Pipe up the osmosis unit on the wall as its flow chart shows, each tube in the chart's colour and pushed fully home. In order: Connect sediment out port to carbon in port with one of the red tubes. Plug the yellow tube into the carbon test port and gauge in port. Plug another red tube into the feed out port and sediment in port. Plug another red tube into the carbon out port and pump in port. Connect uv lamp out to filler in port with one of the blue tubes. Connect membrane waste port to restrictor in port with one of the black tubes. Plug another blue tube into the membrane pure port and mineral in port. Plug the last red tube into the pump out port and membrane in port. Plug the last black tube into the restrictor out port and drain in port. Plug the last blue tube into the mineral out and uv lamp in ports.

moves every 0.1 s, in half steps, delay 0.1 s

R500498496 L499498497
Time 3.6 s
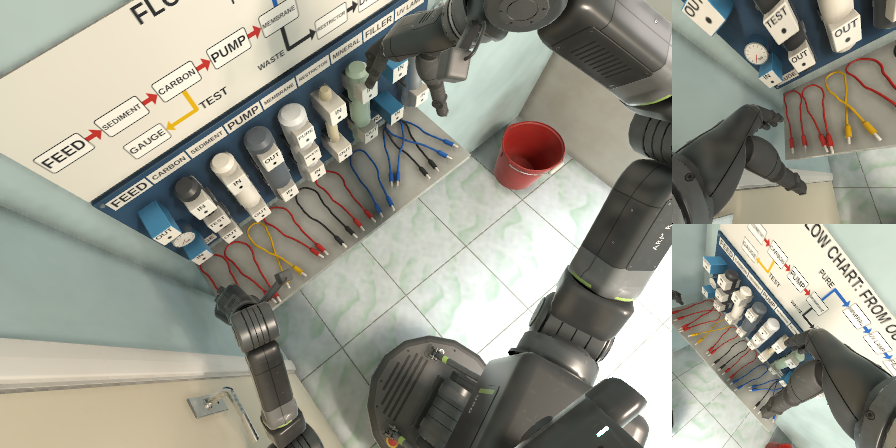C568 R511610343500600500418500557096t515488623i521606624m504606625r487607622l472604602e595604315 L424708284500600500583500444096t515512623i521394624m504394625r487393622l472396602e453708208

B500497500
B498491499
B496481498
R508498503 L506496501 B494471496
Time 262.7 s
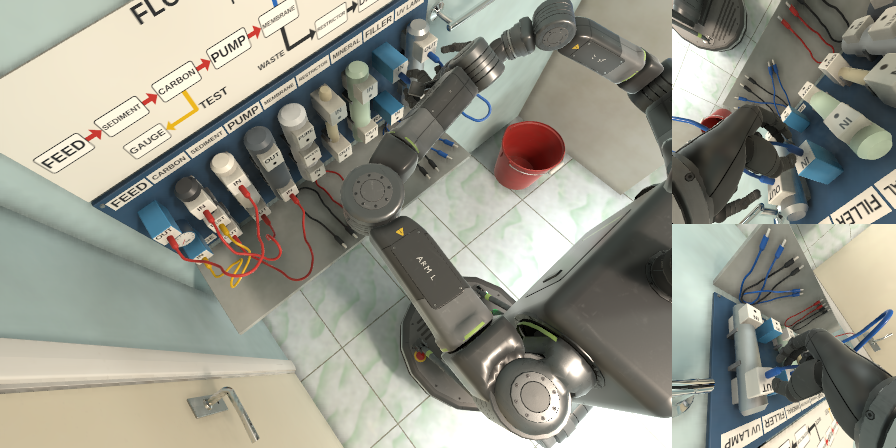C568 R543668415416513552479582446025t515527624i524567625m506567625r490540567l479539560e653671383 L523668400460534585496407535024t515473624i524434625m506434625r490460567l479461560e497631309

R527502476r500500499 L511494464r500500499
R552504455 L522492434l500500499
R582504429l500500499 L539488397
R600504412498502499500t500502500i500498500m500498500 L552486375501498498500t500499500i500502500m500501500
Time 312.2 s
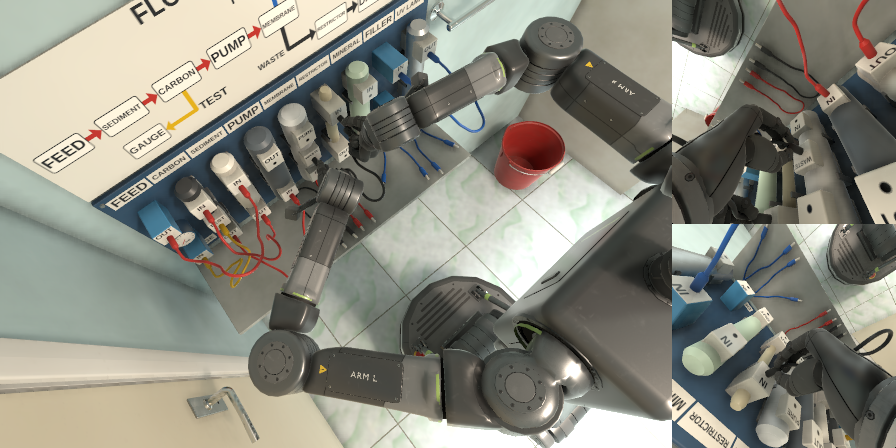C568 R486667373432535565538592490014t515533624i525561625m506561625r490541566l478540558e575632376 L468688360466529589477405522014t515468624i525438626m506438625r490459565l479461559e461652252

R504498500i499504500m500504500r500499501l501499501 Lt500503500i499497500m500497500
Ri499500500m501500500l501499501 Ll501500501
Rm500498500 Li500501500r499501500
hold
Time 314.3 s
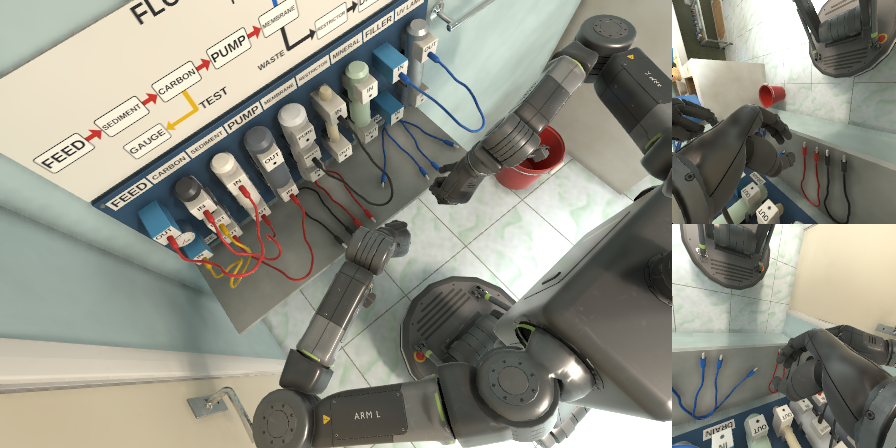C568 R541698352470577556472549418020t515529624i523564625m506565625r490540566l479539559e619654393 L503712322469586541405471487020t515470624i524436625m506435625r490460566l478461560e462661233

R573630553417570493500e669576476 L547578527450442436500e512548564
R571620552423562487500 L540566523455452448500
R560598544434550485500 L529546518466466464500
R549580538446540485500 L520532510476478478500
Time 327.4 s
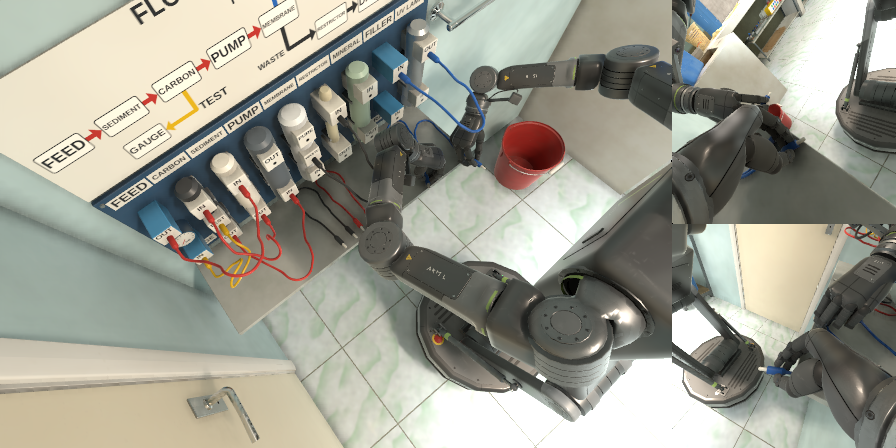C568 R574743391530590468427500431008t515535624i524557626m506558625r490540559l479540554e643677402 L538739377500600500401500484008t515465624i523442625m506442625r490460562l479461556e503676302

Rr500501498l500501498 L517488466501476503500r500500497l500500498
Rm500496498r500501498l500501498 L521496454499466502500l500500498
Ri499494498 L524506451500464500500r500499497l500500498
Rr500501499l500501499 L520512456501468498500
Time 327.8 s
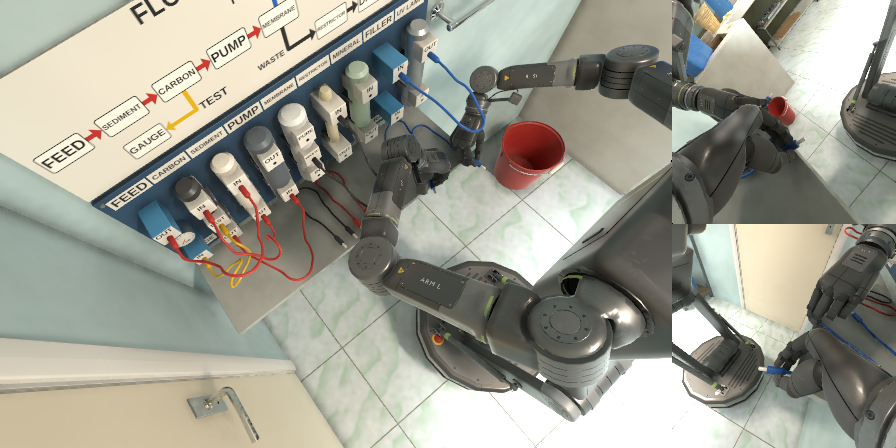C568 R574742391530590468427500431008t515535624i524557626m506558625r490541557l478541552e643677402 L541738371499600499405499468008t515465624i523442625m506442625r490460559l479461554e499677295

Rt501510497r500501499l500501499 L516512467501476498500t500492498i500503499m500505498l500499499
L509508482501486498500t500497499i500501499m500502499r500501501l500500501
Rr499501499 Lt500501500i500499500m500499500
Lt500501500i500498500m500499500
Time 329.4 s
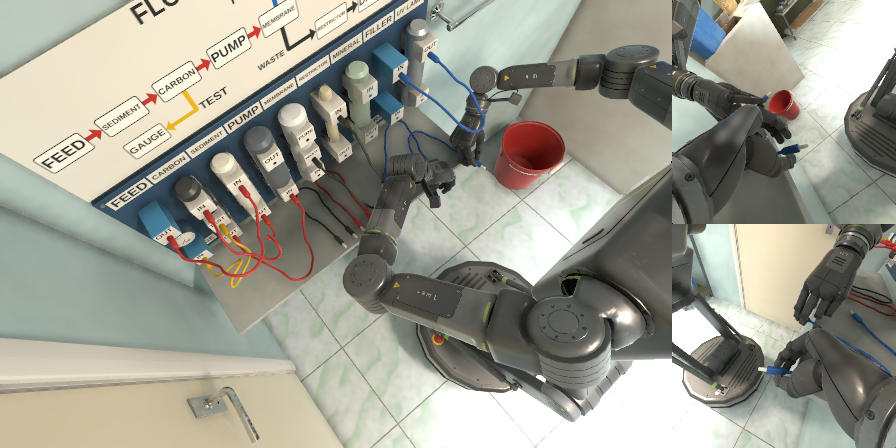C568 R573742391530590468427500431008t515535624i524557625m506558625r489543556l478542551e643677402 L544741366503600495411500455023t515473624i523434625m506434625r490459565l479461559e496679287

L493508515450500474500
L494506513451500476500
L496504510460500482500
L498500503478500491500
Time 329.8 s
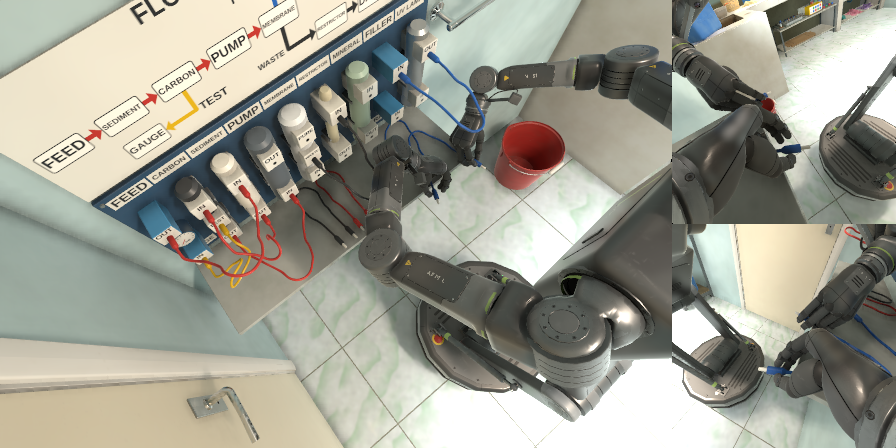C568 R573743391530590468427500431008t515535624i524557625m506558625r489543556l478542551e643677402 L543742368519591464411501455024t515473624i523434625m506434625r490459566l479461560e506679303

hold
hold
hold
hold
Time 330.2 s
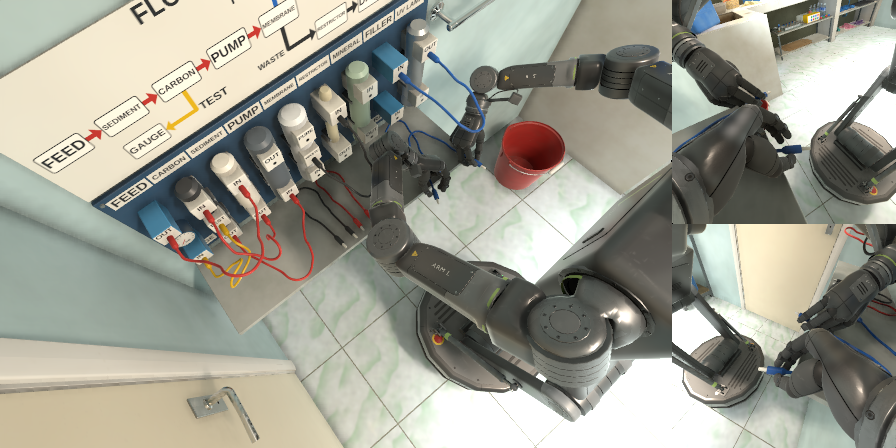C568 R574742391530590468427500431008t515535624i524557625m506558625r489543556l478542551e643677402 L543742368521589460411501455024t515473624i523434625m506434625r490459566l479461560e508679305

Ri498493497m500495498
hold
hold
hold
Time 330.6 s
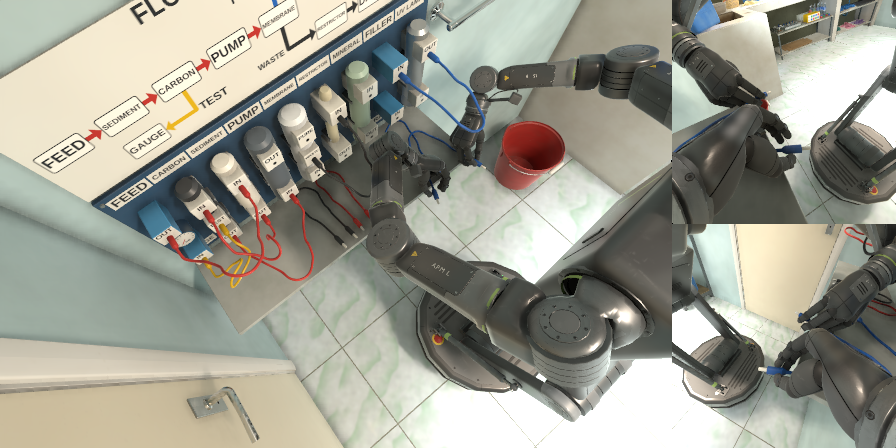C568 R574743391530590468427500431008t515535624i523556625m507558625r489543556l478542551e643677402 L543742368521589460411500455024t515473624i523434625m506434625r490459566l479461560e508679305

L498498496502510501500
L498500496502520501500
L498500499503526502500
L498498499502524501500
L499498497502516501500
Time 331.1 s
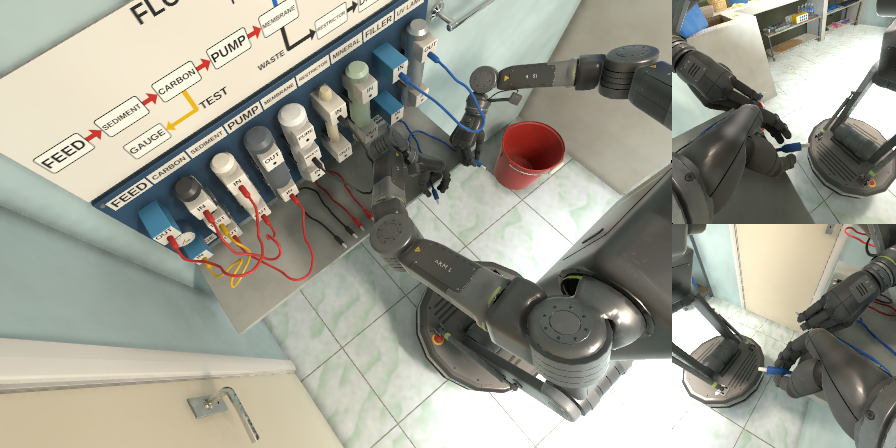C568 R574743391530590468427500431008t515535624i523556625m507558625r489543556l478542551e643677402 L542743368515590459406500466024t515473624i523434625m506434625r490459566l479461560e511678310

hold
hold
Lt500497500i500502500m500503500
Lt500495500i500504500m500505500
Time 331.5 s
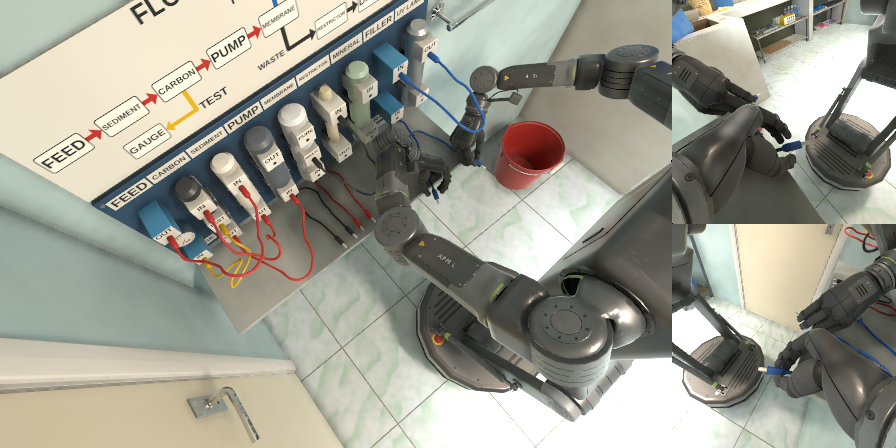C568 R574743391530590468427500431008t515535624i523556625m507558625r489543556l478542551e643677402 L542743368513590459404500471023t515473624i523434625m506434625r490459566l479461560e512678310

Lt500495500m500505500
Lt500495500i500504500m500505500
Lt500496500i500504500m500505500
L499496497t500496500i500504500m500505500
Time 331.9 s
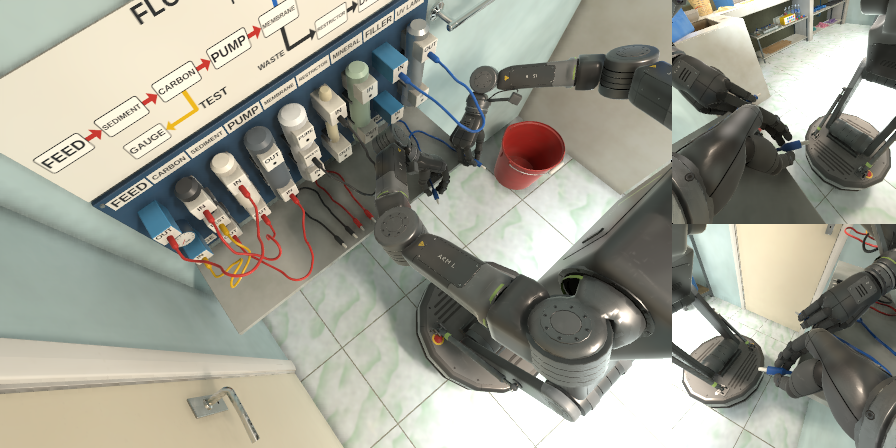C568 R574743391530590468427500431008t515535624i523556625m507558625r489543556l478542551e643677402 L542743368513590459404500470012t515467624i523439625m506440626r490459566l479461560e512678310

Lt500499500i500504500m500506500
Lt500498499i501500500m500501499
Lt501493498i500501499m500502498l500500499
Lt501488496i499503498m500504497r500500497l500500498
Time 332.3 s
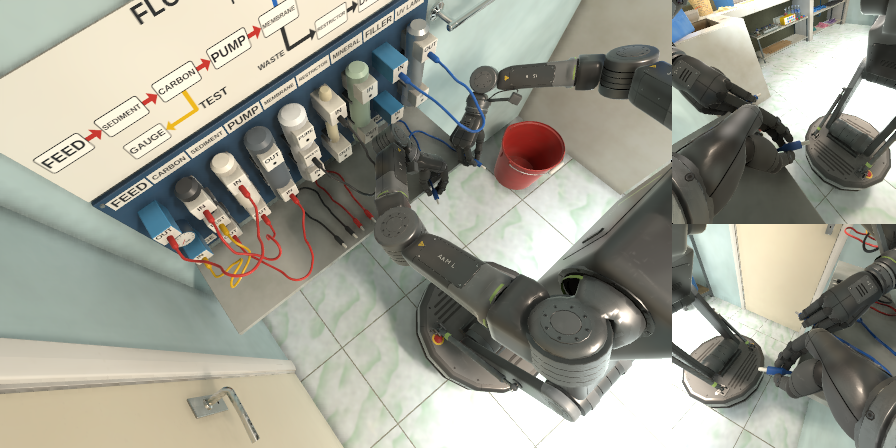C568 R574743391530590468427500431008t515535624i523556625m507558625r489543556l478542551e643677402 L542742368513590459404500470010t515467625i524441625m506443626r490459566l479461560e512678310

Lt501487496i499505498m500506497l501500497
hold
Lt501490497r499500497l501499497
hold
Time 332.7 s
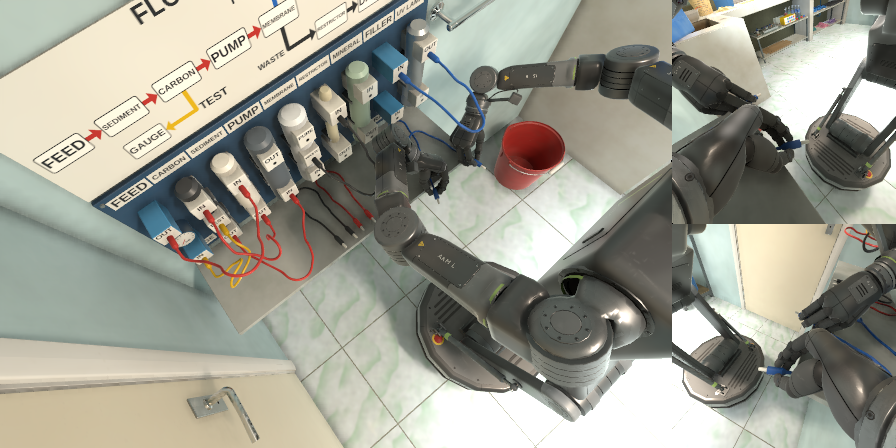C568 R574743391530590468427500431008t515535624i523556625m507558625r489543556l478542551e643677402 L542742368513590459404500470007t515464624i524441625m506443625r491459563l479461557e512678310

Lr500500497l500500498
Lr500499497l500500498
hold
Lr500499497l500499498
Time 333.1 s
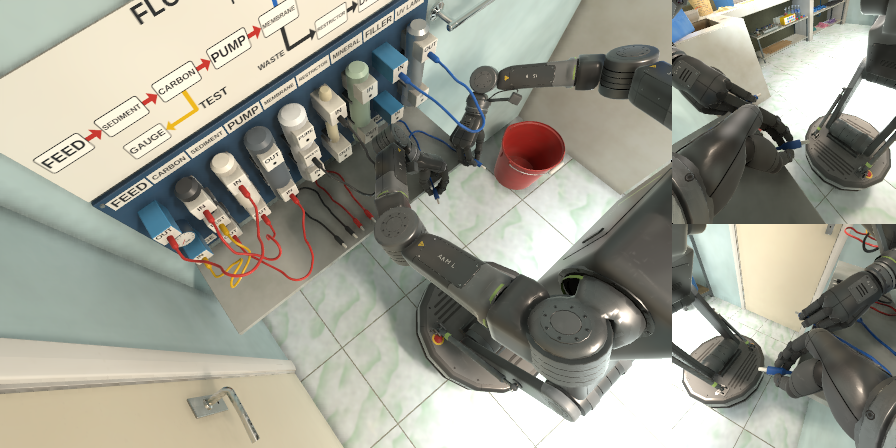C568 R574743391530590468427500431008t515535624i523556625m507558625r489543556l478542551e643677402 L542742368513590459404500470007t515464624i524441625m506443625r490459558l479460553e512678310

Lt500495499i499503500m500503499r500500499l500500499
Lt500499500i500501500m500501500r500501501l500500501
Lt500501500i500499500m500499500
Lt500501500i500498500m500498500
Lt500502500i500497500m500498500
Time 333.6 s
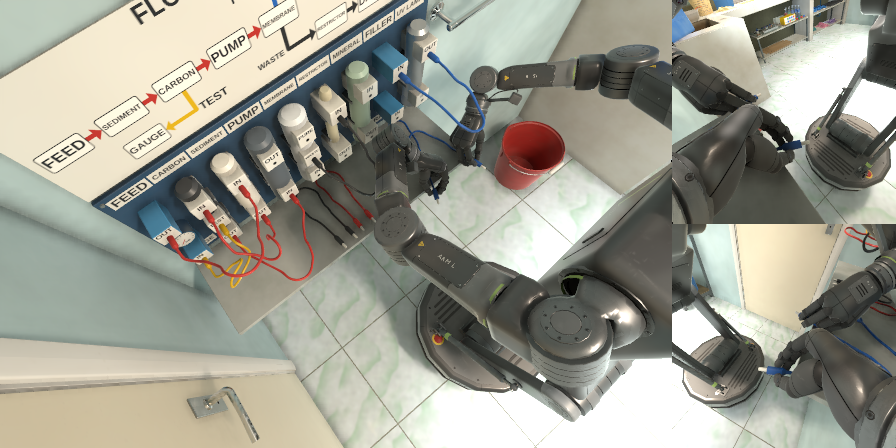C568 R574743391530590468427500431008t515535624i523556625m507558625r489543556l478542551e643677402 L542742368513590459404500470010t515466625i524440625m506442626r490459559l478460553e512678310

Lt500502500i500497500m500497500
Lt500505500i500495500m500493500r500500502l500500502
Lt500505500i500497500r500500504
Ri499494498 Li500498500r500500504
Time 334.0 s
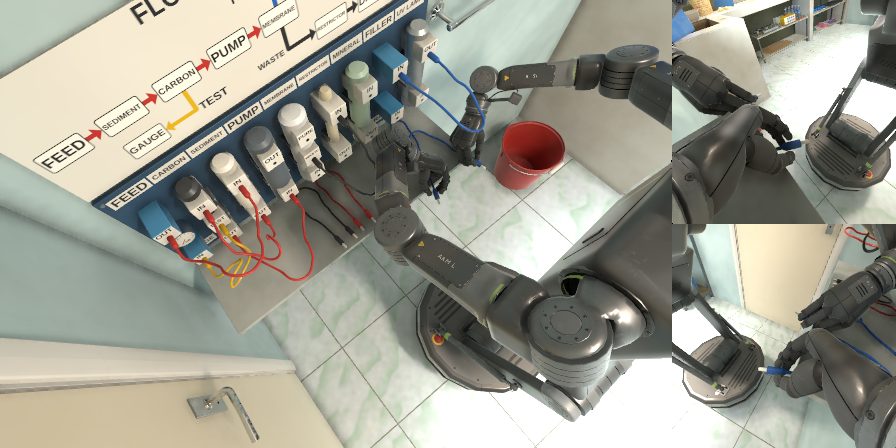C568 R574743391530590468427500431008t515535624i523556625m507558625r489543556l478542551e643677402 L542742368513590459404500470016t515469624i524436625m506438626r490460559l478460554e512678310

Li500499500r500500504l500500502
Lr500500502
Lr500500502
Lr500500502l501500502
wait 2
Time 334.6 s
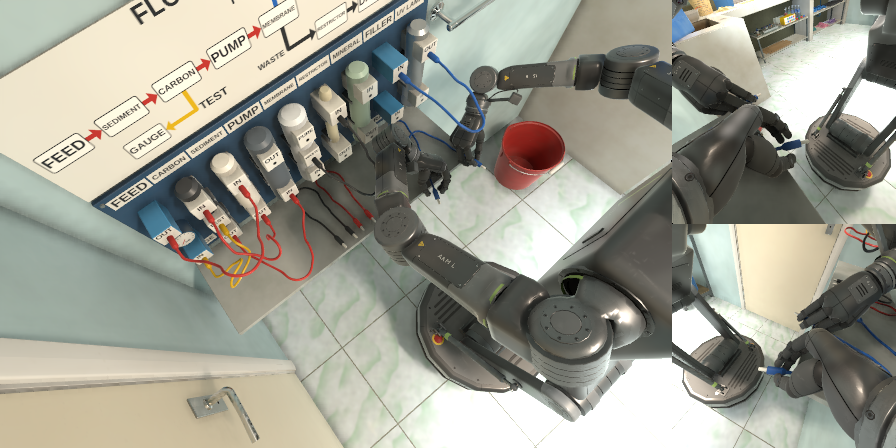C568 R574743391530590468427500431008t515535624i524556625m507558625r489543556l478542551e643677402 L542742368513590459404500470023t515472624i524434625m506434626r490460566l478460558e512678310

L501498498502504501500l500501501
L504498498502506501500t500497500i500502500m500504499
L504498498502506501500t500495500i500505500m500506499
Lt500495500m500506500
Lt500495500i500505500m500505500
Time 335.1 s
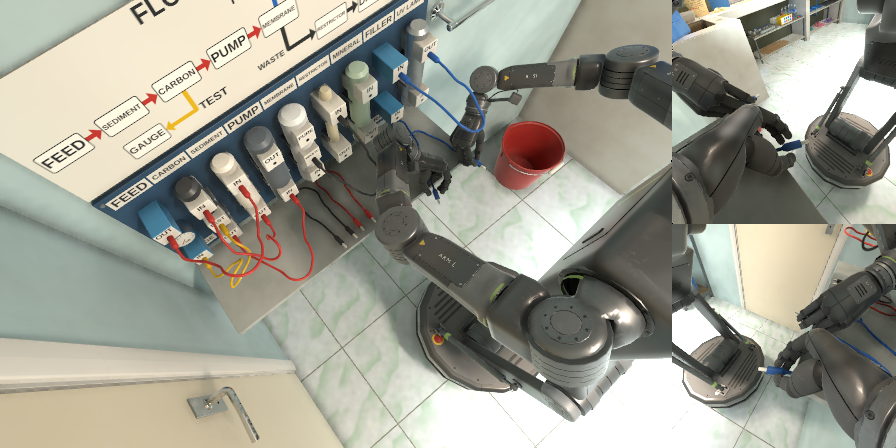C568 R574743391530590468427500431008t515535624i524556625m507558625r489543556l478542551e643677402 L543743368511591459404500473016t515469624i524437625m506438625r490460566l478461559e512677311

Lt500495500i500505500m500505500
Lt500495500i500505500m500505500
Lt500499500i500502500m500501500
Lt501494498i499502499m500502499r500500499
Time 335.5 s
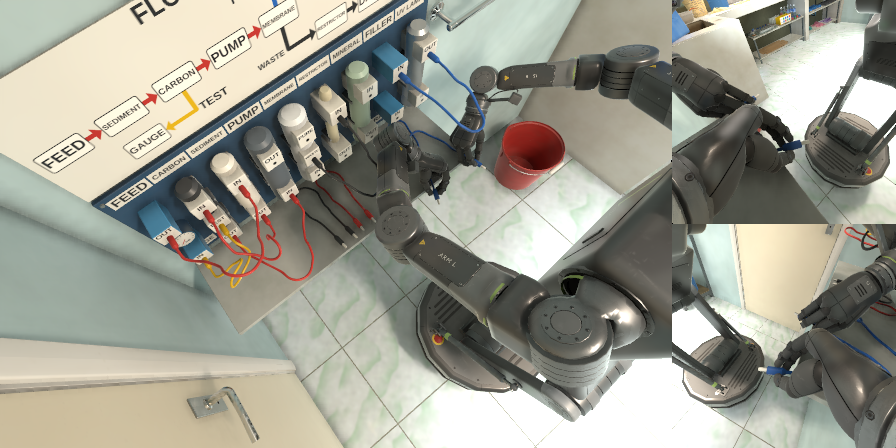C568 R574743391530590468427500431008t515535624i524556625m507558625r489543556l478542551e643677402 L543743368511591459404500473009t515466625i524441626m507442626r490460566l478461559e512677311

Lt501490496i499503498m499504497r500500497l501499498
Lt502487496i499505498m499505497
Lt501489496i499505498r500500497l501500497
Lt501489497m500506498r500500497l500500498
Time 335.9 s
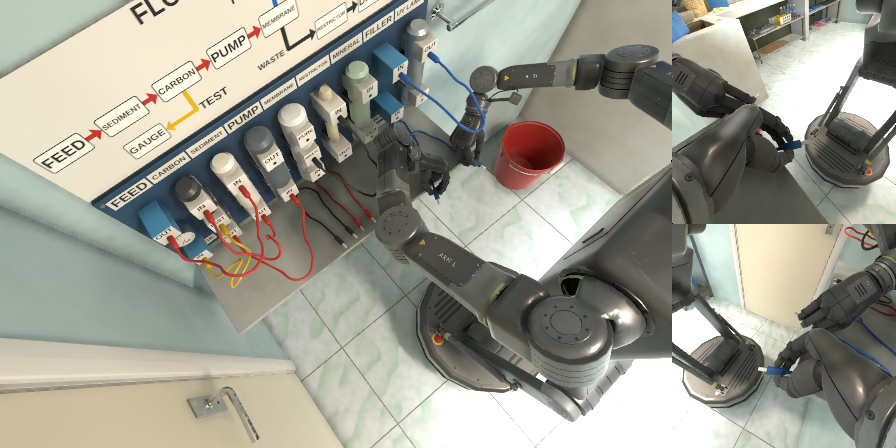C568 R574743391530590468427500431008t515535624i524556625m507558625r489543556l478542551e643677402 L543743368511591459404500473007t515464624i524441625m506442625r490460564l479460558e512677311

Li499506498r500500497l500500498
Lr500500497l500500498
hold
Lr500500497l500499498
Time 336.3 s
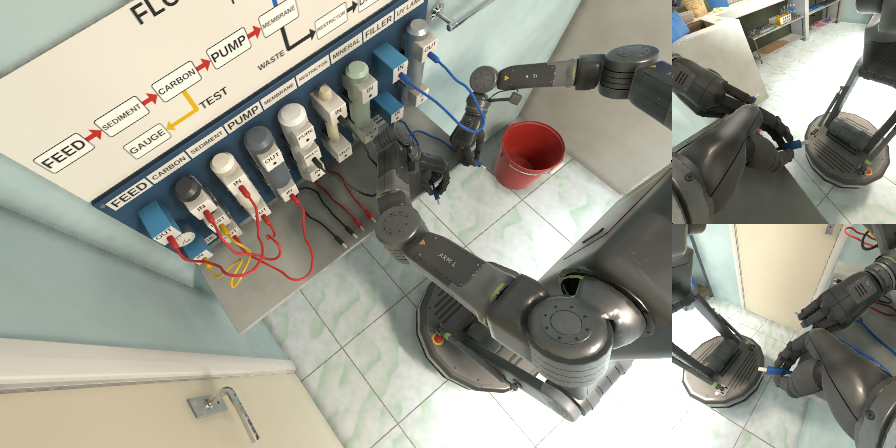C568 R574743391530590468427500431008t515535624i524556625m507558625r489543556l478542551e643677402 L543743368511591459404500473007t515464624i524441625m506442626r490460560l479460555e512677311

hold
Lr500499498l500499498
R500496496t503515495i498492497m499492496 L501496494t502485495i498508498m500508496l500499498
R504492490t503516495 L505492489t502484494r499499499
R512488481i498491497m499492496 L511488479502500501500t502483494i498509497m499509496r499499499
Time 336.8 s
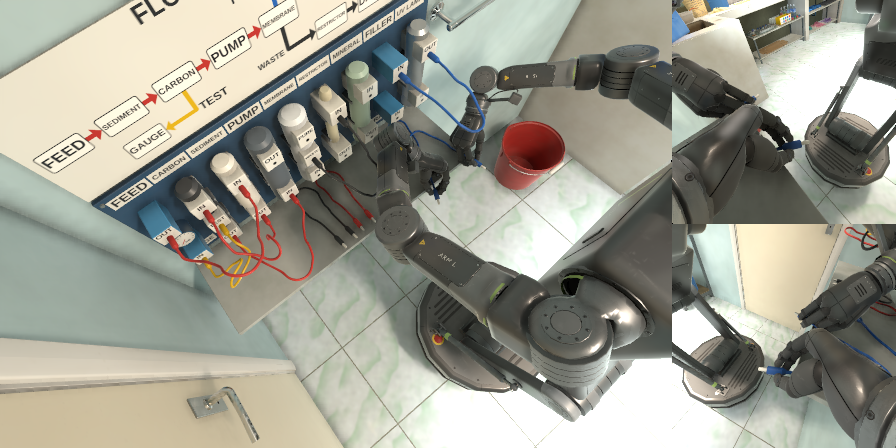C568 R574742391530590468427500431007t515535624i524556625m507558625r489543556l478542551e643677402 L543742368511591459404500473007t515464624i524442625m506443625r491459558l478459552e512677311

R518484471 L520482468504502500500t502482494
R522474462504496505500 L522472453512508500500
R518462452510490514500 L520460437523516500500r500499499
R512448444517480522500 L513446423539524501500
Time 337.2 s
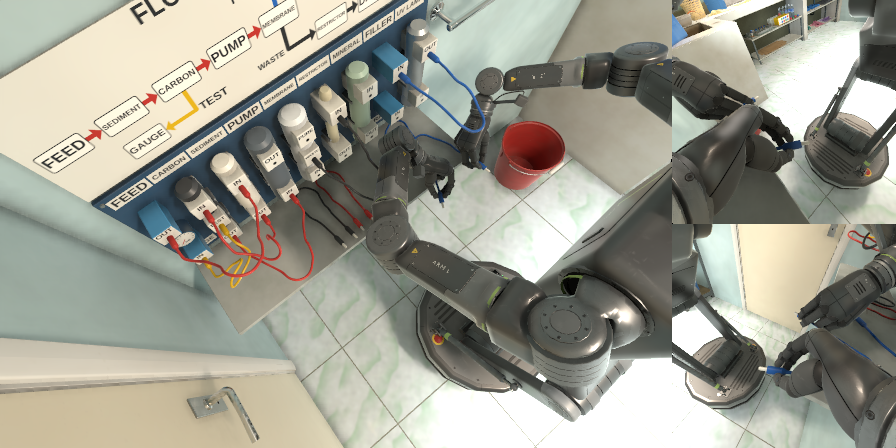C568 R576740386530590469428500431007t515535624i523557625m506557625r489543556l478542551e649675402 L546740363510592462403500475006t515464624i524442625m506443625r490458557l478459551e506678305

R503438436526470530500 L503434412554532503500
R492428434533458537500 L490422407568542505500
R481422432541448544500 L473414403577552508500
R470416434547438549500 L459410404582558511500
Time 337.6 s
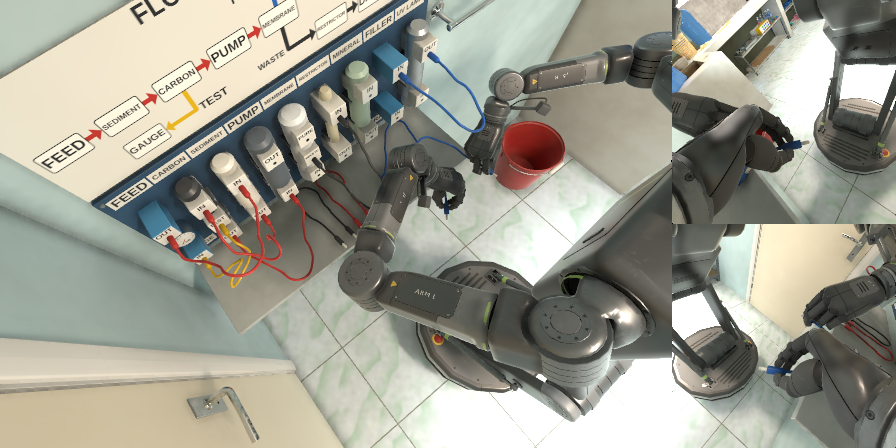C568 R577730376516598488442500419007t516535624i523557625m506557625r489543556l478542551e656671404 L546729349502600493400502495006t515464624i524442625m506443625r490458556l478459551e492674284

R460414440555428551500 L441408406587564519500
R453412443560420547500t501516494e437462517 L426406414586568525500
R448410444565414543500e414456517 L413402420584570531500
R445406444567408540500e395446513 L406398425577570536500
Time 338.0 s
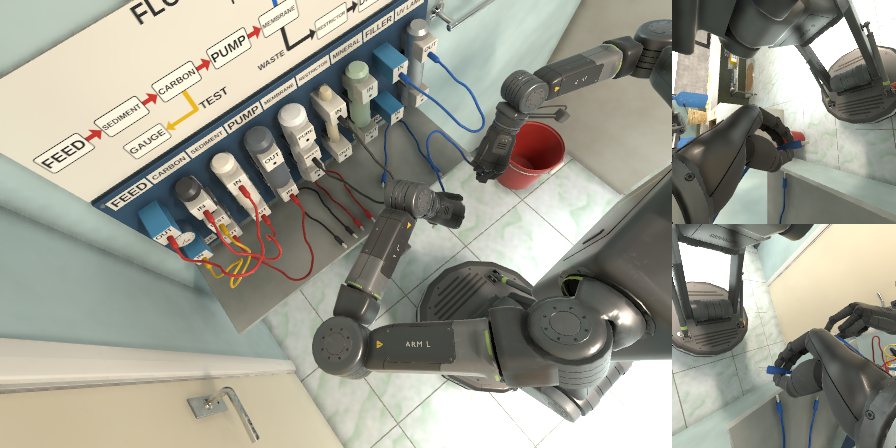C568 R567712365476594526487523404007t516535624i523557626m506557625r489543556l478542551e646662407 L533709332500585553409478536006t515464624i524442625m506443625r490458556l478459551e482661244

R444406446569406533500e384440505 L401398429571568542500
R446406447570406525500e376426498 L401398436563566546500
R446408450569408517500 L401400443556562549500
R449410454569410510500 L408404452550560552500
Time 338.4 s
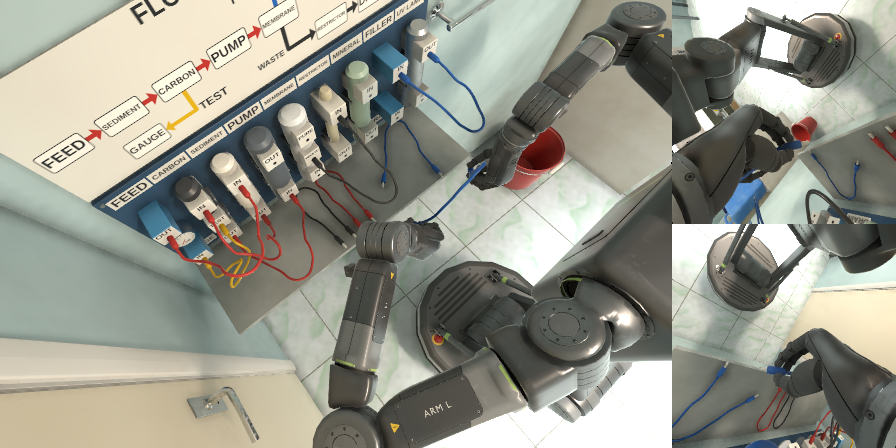C568 R555693355438569537531565431007t516535624i523557626m506557625r489543556l478542551e623649407 L515688320512554583441436550006t515464624i524442625m506443625r490458556l478459551e489645216

R453414459563416504500t500515495i498490496 L416412461544554554500
R455420467558424498500 L426422475540548553500
R452430479550434496500 L433436494536540548500
R449442499544444494500 L440452517532532543500
